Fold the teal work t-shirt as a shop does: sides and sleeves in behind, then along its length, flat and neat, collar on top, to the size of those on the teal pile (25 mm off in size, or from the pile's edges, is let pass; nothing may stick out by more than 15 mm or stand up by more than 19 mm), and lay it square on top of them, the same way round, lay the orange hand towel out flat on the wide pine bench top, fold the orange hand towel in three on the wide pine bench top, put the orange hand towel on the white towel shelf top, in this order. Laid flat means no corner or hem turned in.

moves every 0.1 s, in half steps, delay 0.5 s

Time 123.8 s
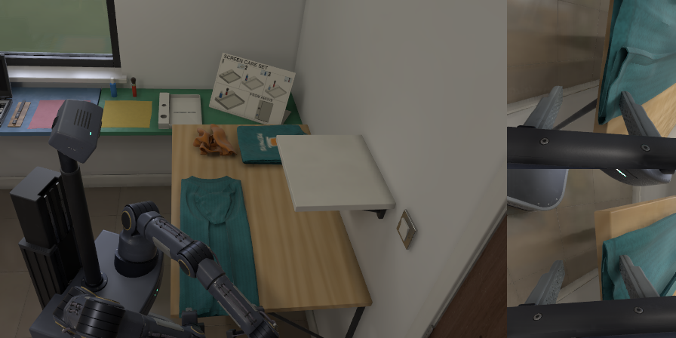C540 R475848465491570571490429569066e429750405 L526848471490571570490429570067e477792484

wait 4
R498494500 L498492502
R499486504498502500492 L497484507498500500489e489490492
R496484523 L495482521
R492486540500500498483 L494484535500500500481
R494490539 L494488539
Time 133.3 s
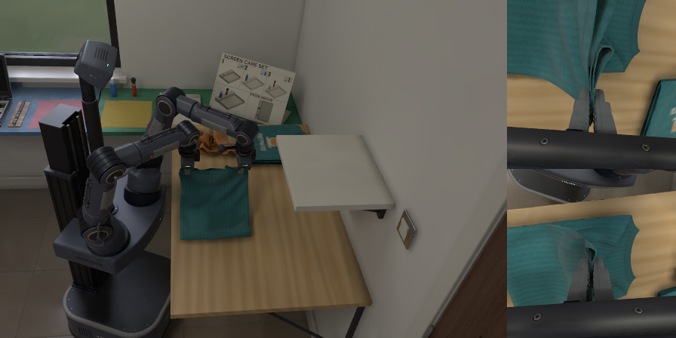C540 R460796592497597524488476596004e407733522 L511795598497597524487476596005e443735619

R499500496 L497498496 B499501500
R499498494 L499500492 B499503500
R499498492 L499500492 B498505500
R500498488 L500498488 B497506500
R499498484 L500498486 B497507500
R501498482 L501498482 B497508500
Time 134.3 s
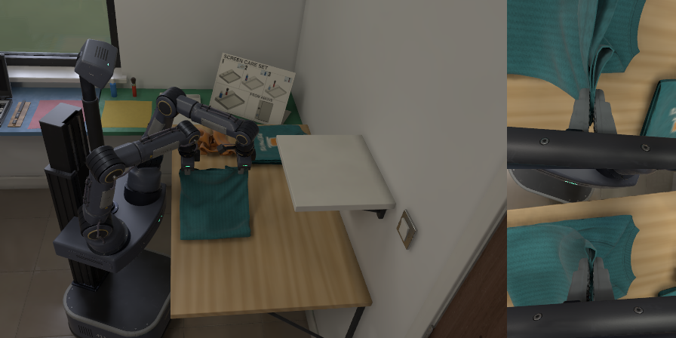C540 R460796592497597524488476596004e405733524 L511795598497597524487476596005e443736620

R503500471 L501500469 B494513500
R503500469 L503500469 B494514500
R501498469 L501498469 B494515500
R501498469 L501498469 B494515500
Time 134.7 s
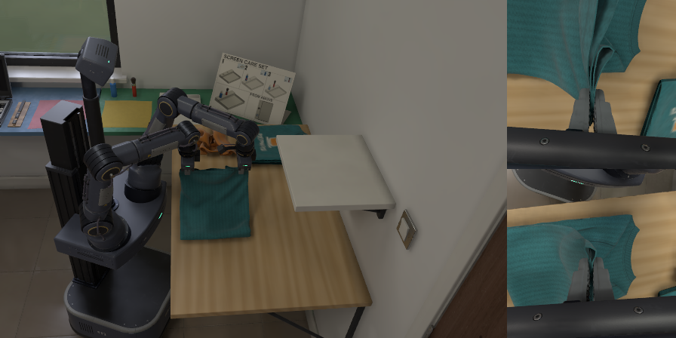C540 R460796592497597524488476596004e402733526 L511795598497597524487476596005e444738621

R503500467 L503498467 B493515500
R503500467 L503500469 B493515500
R501498467 L501498469 B493515500
R501498469 L503500471 B494514500
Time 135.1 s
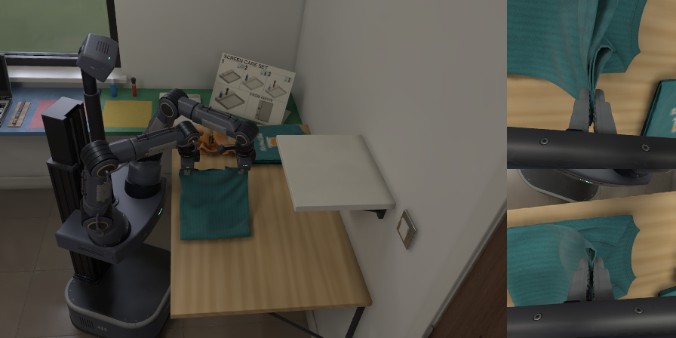C540 R460796591497597524488475596004e399733531 L511795597497597524487476596005e445740623

R501500471 L501500471 B494513500
R504500473 L501500471 B494513500
R502498473 L502498473 B494513500
R500498478 L503498479 B495511500
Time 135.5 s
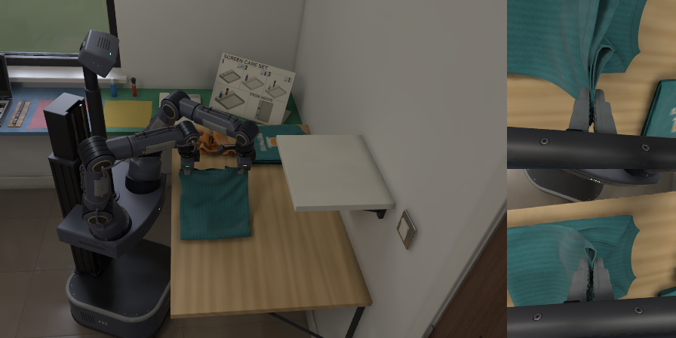C540 R460796591497597524488476596004e395733536 L511795597497597524487476596005e447743625

R500500478 L502498477 B495510500
R501498482 L501498482 B496509501
R501498484 L499500484 B497508500
R502498488 L500500488 B497507500
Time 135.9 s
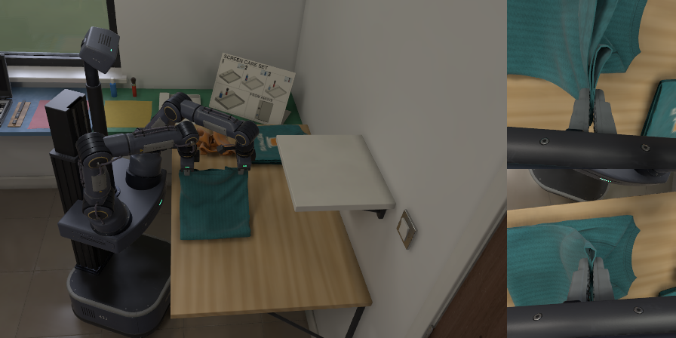C540 R460796591497597524488476596004e392733541 L511795597497597524487476596005e448747627

R500500490 L498498488 B498506500
R497498494 L497498494 B498504500
L499498496
R498498498
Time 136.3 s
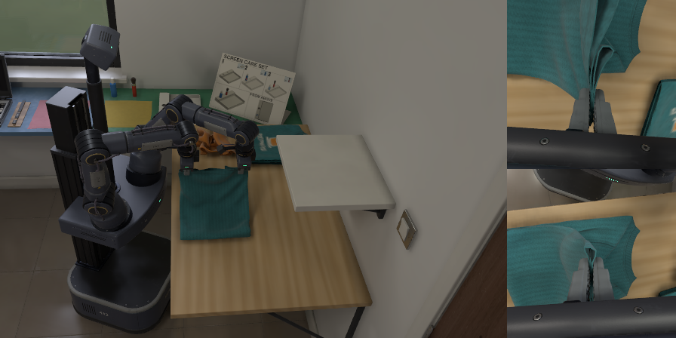C540 R460796591497597524488476596004e391733544 L511795597497597524487476596005e450749629

hold
L500500502
hold
hold
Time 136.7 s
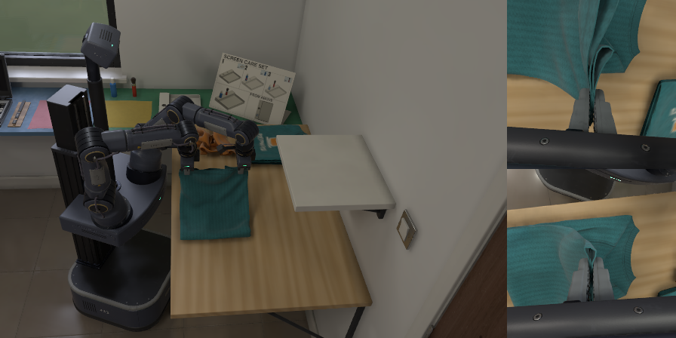C540 R460796592497597524488476596004e390733546 L511795598497597524487476596005e450751629

hold
R498506512494500499500 L498506512494500499500
R498514525488500498500 L496512525488500498500
R497518533483500497500 L495516533484500499500
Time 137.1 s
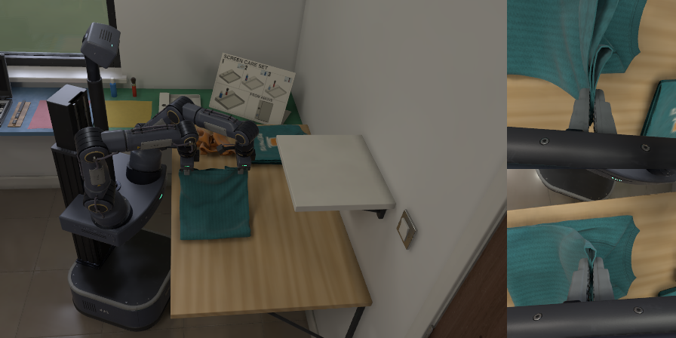C540 R460796591497597524488476596004e390733546 L511795597497597524487476596005e450751629

R497518531483500497500 L497518531483500497500
R497522531481500497500 L497522531481500497500
R497526533481500497500 L495524533479500497500
R498526535479500497500 L496526535479500497500
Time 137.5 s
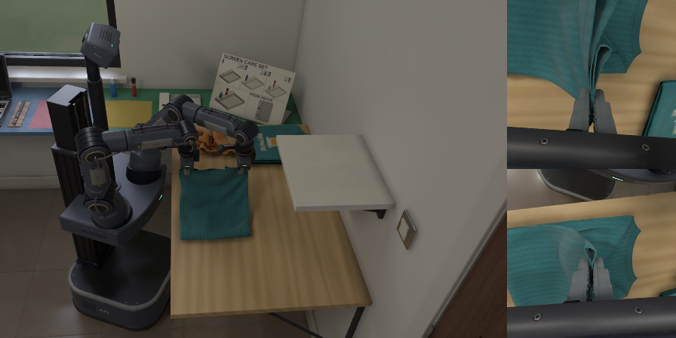C540 R460797594497598520488480597004e392733547 L511797600497598520487480597005e448747633

R496528535477500498500 L496526535479500495500
R495530533477500498500 L495528533477500496500
R495532531477498498500 L493532532477500498500
R495534529479498497500 L493534530477500498500
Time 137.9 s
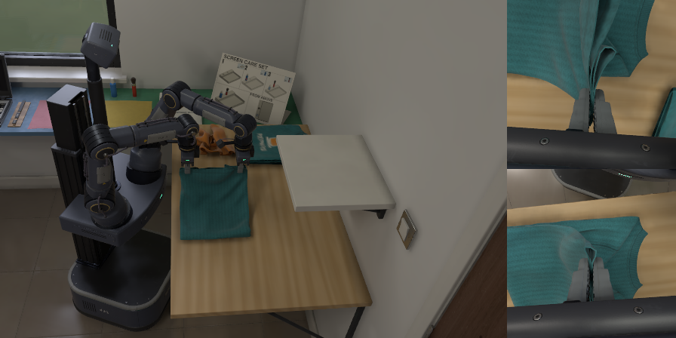C540 R460802600500600506488494599004e397733551 L510802607499600506487494599005e444740644

R495536529479500495500 L495534529477498496500
R494538527479500495500 L494534527479500495500
R496538525479500497500 L494536525479500497500
R496538523477500498500 L496538523477500498500
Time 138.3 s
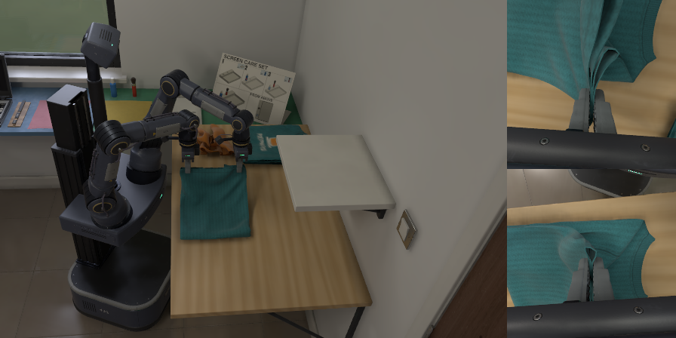C540 R459809608501599489487511599004e405733559 L510809614502599489487511598005e441736657

R495536521479500497500 L495536521477500498500
R495534517479500497500 L495534519479500497500
R496532513479500497500 L496530515481500497500
R496530513481500497500 L498530511481500497500
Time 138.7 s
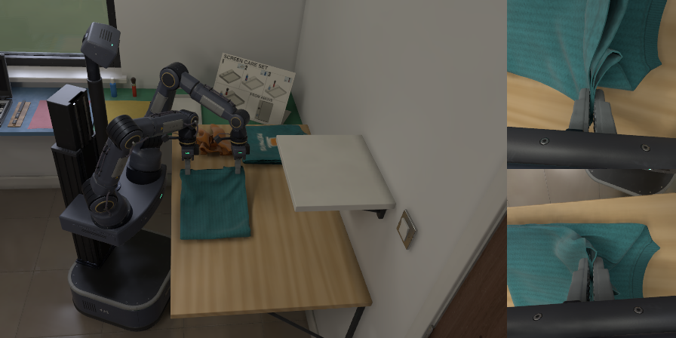C540 R458817613504597475488525596004e411734567 L509816619504597475487525596005e439734665

R498528511481500497500 L498528511481500497500
R497526507483500497500 L495526509481500497500
R497524507485500496500 L495522507483500497500
R497522505486500498500 L497520505486500498500
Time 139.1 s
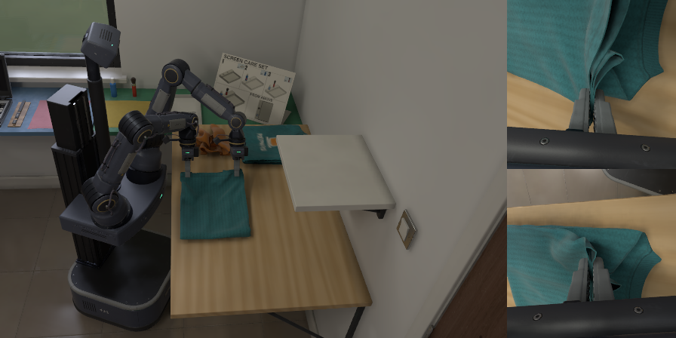C540 R458826618505591458489543590004e419739582 L508825624506591458487542590005e440735674

R496518503488500498500 L498516502488500498500
R498510500 L498510500
R498502500498500500500
hold
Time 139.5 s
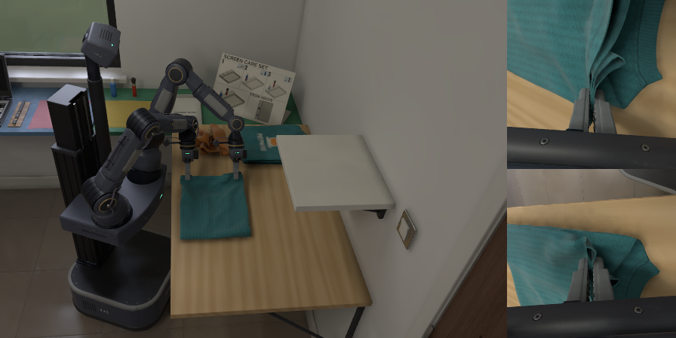C540 R458832620507584446490554583004e422742592 L508832626508584446489555583005e443736678

hold
hold
hold
R497498496
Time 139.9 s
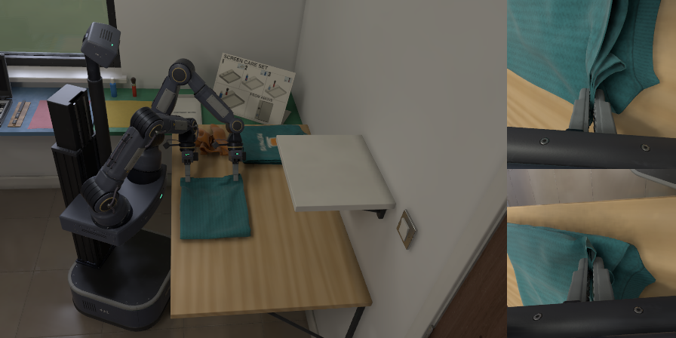C540 R457834621507581442490559580004e424745596 L508834627508581441489559580005e445737680

hold
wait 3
L498500500498500500500
R499506504492500499500 L499506504492500499500
R499514508486500498500 L497512507488500498500
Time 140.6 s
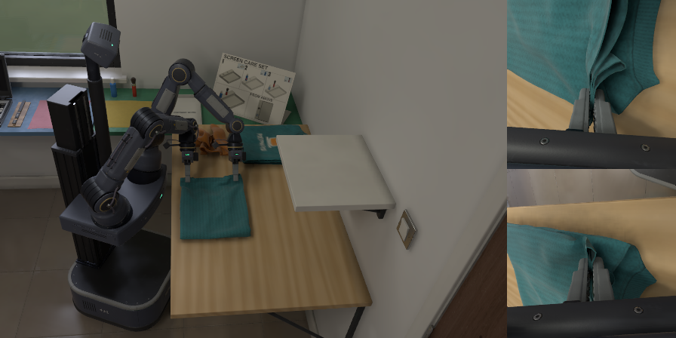C540 R457834620507581442490559580004e424745596 L508834627508581441489559580005e445737680

R497514509489500498500 L497514509489500498500
R497508505496500499512 L497510505496500499511
L498502502
R498500502 L498498502
R497498505 L499496504
R495498509 L497498509
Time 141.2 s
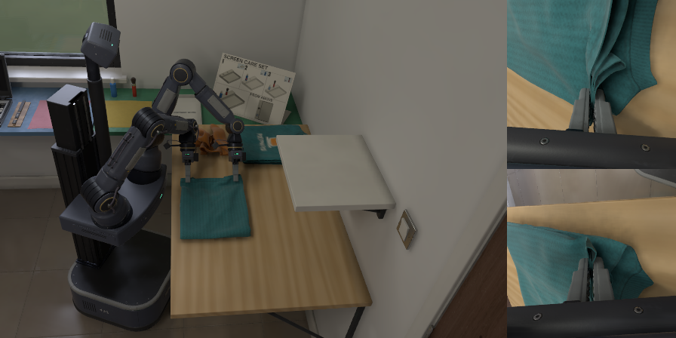C540 R458836622508577436490564576004e425747601 L508836628509577437489564576005e447739682

R495498517 L495498517
R494498527 L494498527
R495496531 L493494534
R495492531502500500500 L493490532
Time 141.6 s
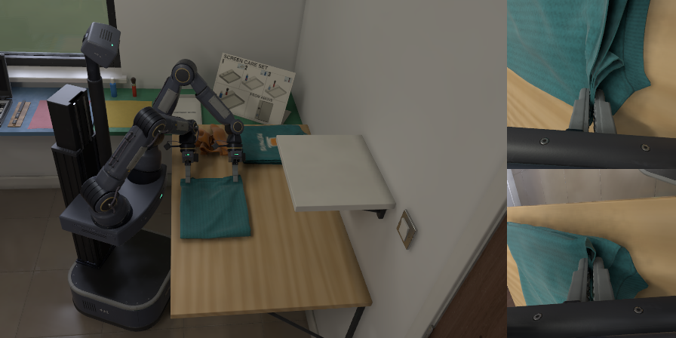C540 R457837622508576436491565576010e425748602 L508837629509576436490565576006e447739682

R495484521506500501500 L493484519506500501500
R497478509512500500503 L495480507512500502503
R498476500516500501500 L498474502516500501500
R496474501519500503504 L498474502519500503505
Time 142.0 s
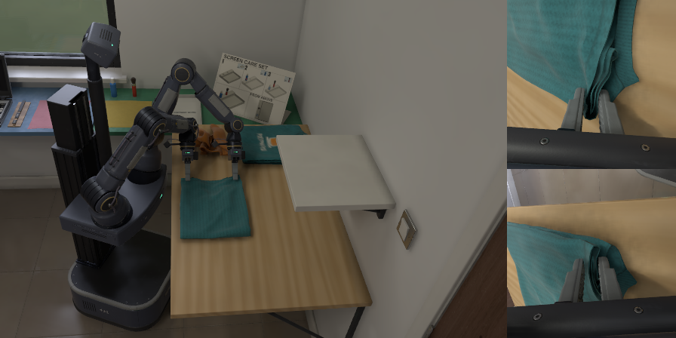C540 R457837627508576436490565576016e425750606 L507837634509576436489565576016e445739685

R498474500523500502500 L498474500523500504500
R498476498527500504500 L497474496527500504504
R498478488531500503500 L496476488531500503500
R500478478535500504503 L498478476535500504500
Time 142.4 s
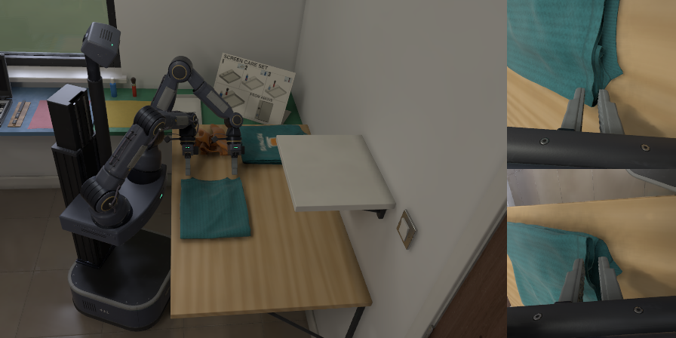C540 R456833631507580441490560580016e423747603 L506833637508580441489560579016e441737685

R502478465535500504500 L498480464535500504500
R503480455535500504500 L497480456535500504503
R500484451531500503500 L496482452531500505500e511502429
R502486449529500503500 L498486448529500503500
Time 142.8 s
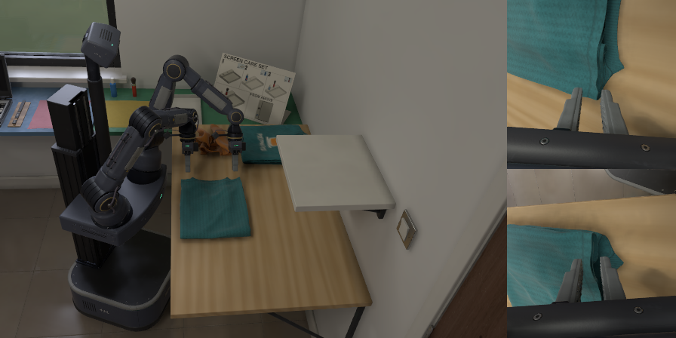C540 R456828631505590456489544589020e421742591 L506828637506590456487544589021e438735681

R504488449527500504500 L498490448527500504500
R503492455521500503500 L497492454521500503500
R500496474512500502500 L498494472512500500500
hold
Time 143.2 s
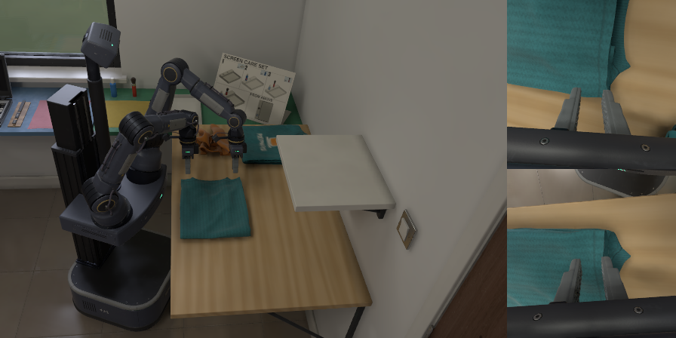C540 R457824623502598482488519598023e415736571 L506823629503598481486519597024e440734668

R498498502
hold
hold
hold
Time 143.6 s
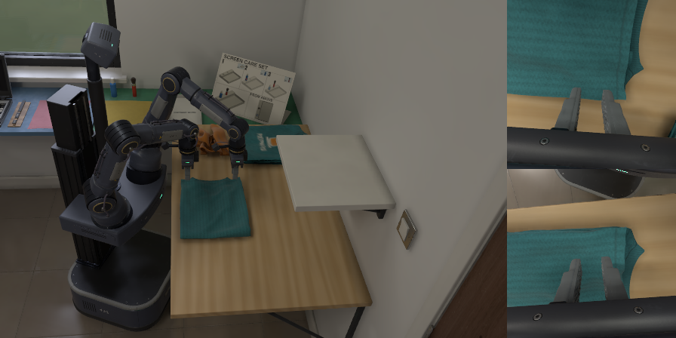C540 R458822613500600500488501599023e409735558 L506822619500600499486501599024e442736656

B501497500
B505487500
B511472501
B516460501
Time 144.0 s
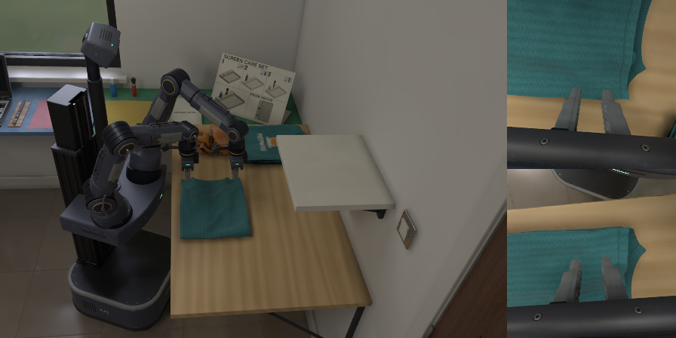C540 R458822613500600500487500599023e409735558 L506821619501600500486500599024e442736656

B518452501
B520448501
B520449501
B517456501
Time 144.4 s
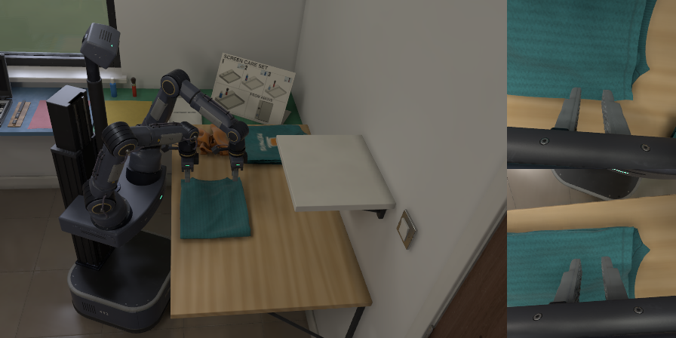C540 R458822607500600500487500599023e410735552 L507821613501600499486501599024e442736649

B513465501
B509476500
hold
hold
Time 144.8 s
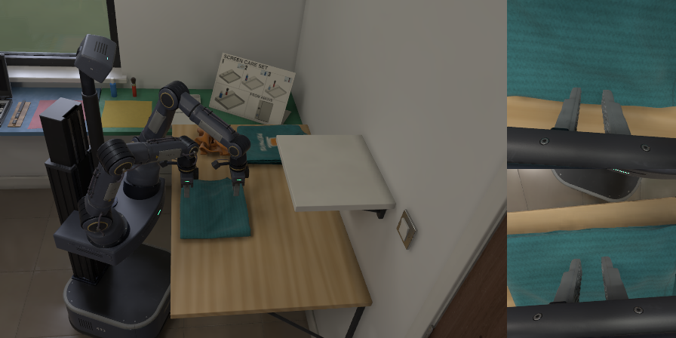C540 R460822583500600500487500599023e412735529 L509822589501600500486500599024e444736626

hold
hold
hold
hold
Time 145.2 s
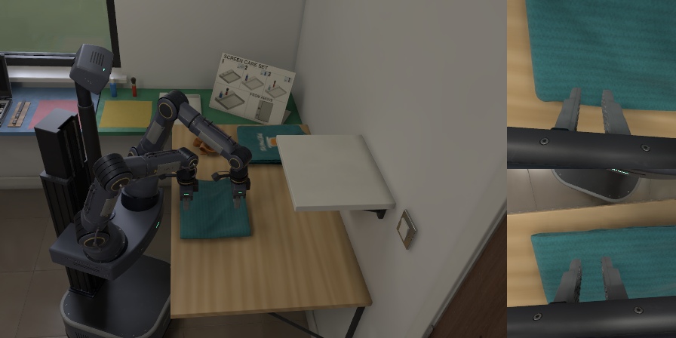C540 R461822571500600501487499599023e413735517 L509821577501600500486500599024e445736615

hold
R501502484502500500503 L503502483502500500503
R505504467502500500506 L509504466502500500505
R505506455502500500500 L513506455502500500500
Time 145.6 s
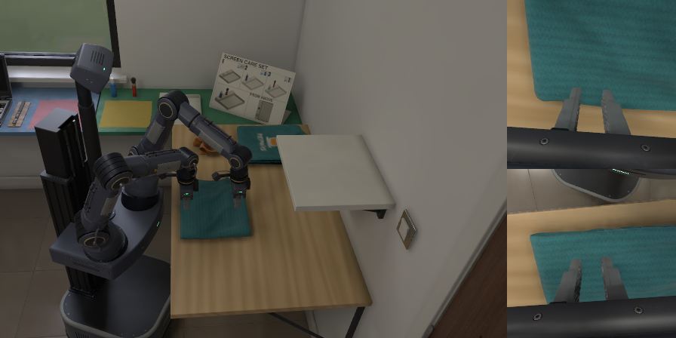C540 R461822572500600500487500599023e413735518 L509821578501600500486500599024e445736615

R505510455504500501508 L513508455504500501504
R507512454 L515512453
R507514454504500499503 L515514455504500499503
R505516455504500499500 L513516457504500499500
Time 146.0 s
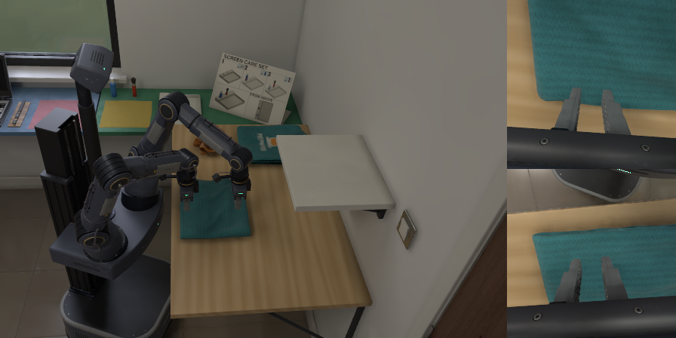C540 R462822570500600501487499599023e412735517 L510822576501600500486500599024e445737614

R506518461504500499503 L510518460504500499503
R505522467504500501500 L511520468504500499500
R504522475504500501503 L508522474504500501500
R502522486504500499500 L504522485
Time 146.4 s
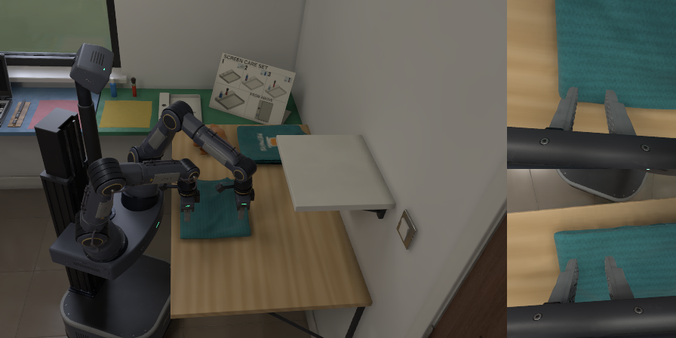C540 R464825558499600504487496599034e408735511 L514825565500600504486496599035e451742603

R499524492 L501524494502500500500
R498524498 L500524500
R498524500500500500500 L500528500502500500503
R498526502 L500528500
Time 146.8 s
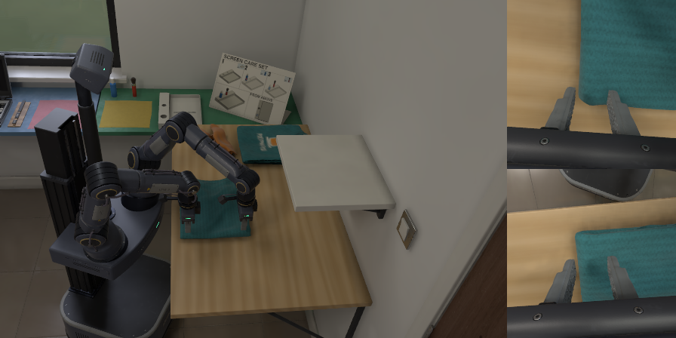C540 R465830551499600508487492599040e408736507 L517829557500600507486493599038e455748595

R500526502 L498526502
R500522502 L498524502
R498520500 L498522500
R498512500 L498514500
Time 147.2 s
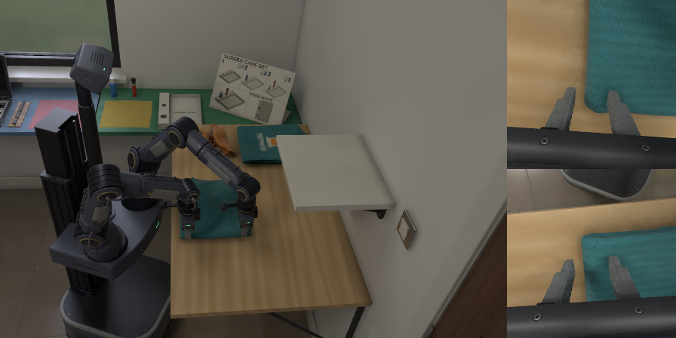C540 R465835550499600509487491599040e410736507 L517835556499600509486491599038e456750593

R498504500
hold
hold
hold
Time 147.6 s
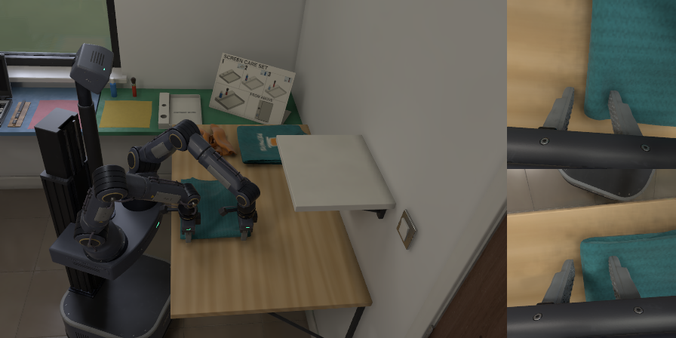C540 R465841550499600509487491599040e413738507 L517841556499600509486491599041e457752591

hold
R499502496 L500502498
R501502492 L499502494
R500502488 L500502488
R500502486 L499502484
R498502490 L500502490
R499502494
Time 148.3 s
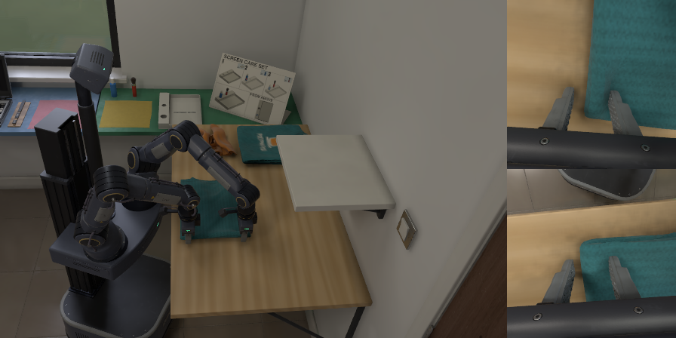C540 R465841550499600509487491599041e414738507 L517841556500600509486491599041e458752591

hold
R498502498
hold
hold
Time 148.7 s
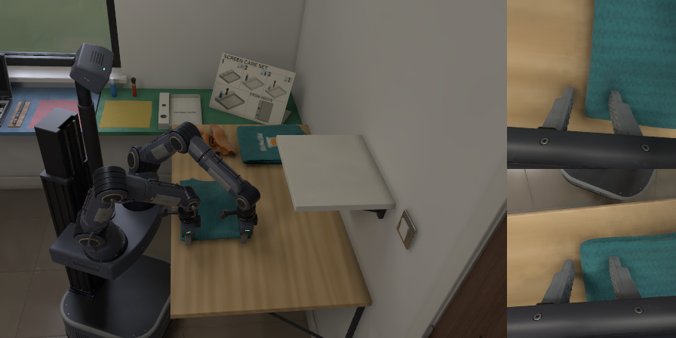C540 R466841548499600509487491599041e413738506 L517841554499600509486491599041e458753590

hold
B500499500
hold
B501498500
hold
B501498500
B501498500
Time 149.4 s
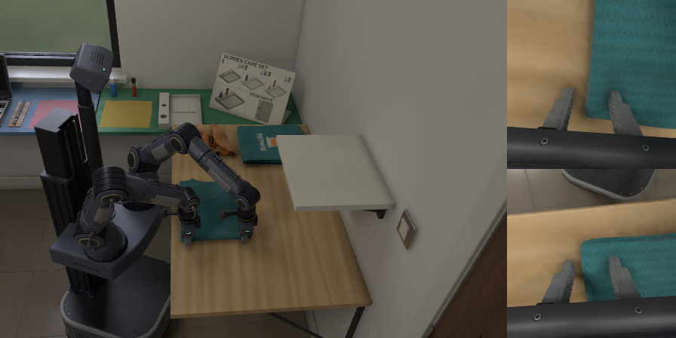C540 R466841547499600509487491599041e413738506 L517841554499600509486491599041e458754590

B501497500
B502497500
B502496500
B502496500
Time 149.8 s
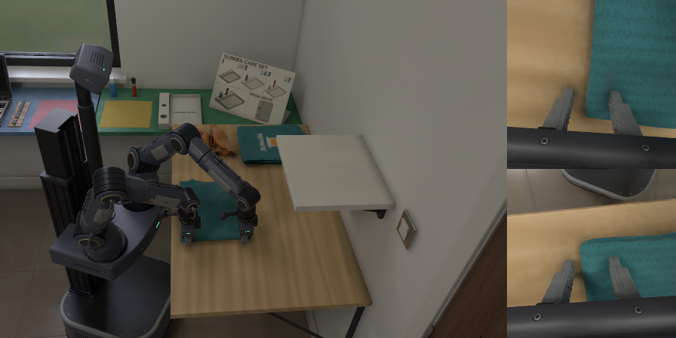C540 R466841547499600510487490599041e413738505 L518841553499600509486491599041e458754589

L498500498 B501496500
B501496500
B502496500
B502496500
